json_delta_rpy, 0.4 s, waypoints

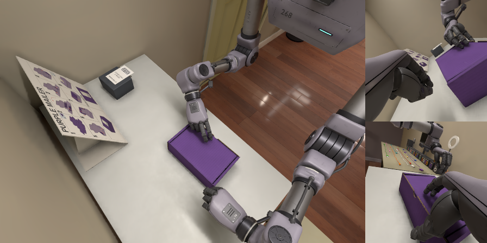R 368 -60 76, -5 45 -89, 63 71 32, 82, tips 15 0 124, 25 93 125, 5 99 124, -11 40 66, -27 38 60. L 553 118 105, -1 -52 -86, 1 86 -52, 0, tips 15 -41 124, 21 -51 125, 5 -49 124, -12 -42 61, -27 -39 55. Base. Camera 718 121 746, -39 -35 -85, -72 69 4

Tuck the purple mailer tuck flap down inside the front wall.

{"right": {"position": {"x": -0.7, "y": -0.1, "z": -1.0}, "rotation": {"roll": -0.8, "pitch": 0.8, "yaw": -0.2}, "grip": 0.80, "thumb": {"thumb_x": -0.2, "thumb_y": -0.5, "thumb_z": 0.1}, "index": {"index_x": -0.2, "index_y": -0.6, "index_z": -0.1}, "middle": {"middle_x": 0.0, "middle_y": -10.7, "middle_z": 2.1}, "ring": {"ring_x": 0.0, "ring_y": 0.4, "ring_z": -0.2}, "little": {"little_x": 0.0, "little_y": 0.0, "little_z": 0.1}}, "left": {"position": {"x": -4.9, "y": 2.4, "z": 2.1}, "rotation": {"roll": 0.0, "pitch": 0.0, "yaw": 1.0}, "thumb": {"thumb_x": 1.0, "thumb_y": -1.0, "thumb_z": 0.0}, "index": {"index_x": 0.0, "index_y": 1.0, "index_z": 0.0}, "middle": {"middle_x": 0.0, "middle_y": -1.0, "middle_z": 1.0}, "ring": {"ring_x": 0.1, "ring_y": -0.1, "ring_z": 0.0}, "little": {"little_x": 0.2, "little_y": -0.1, "little_z": -0.1}}, "base": {"forward": 0.1, "left": 0.0, "turn_left": 0.0}}
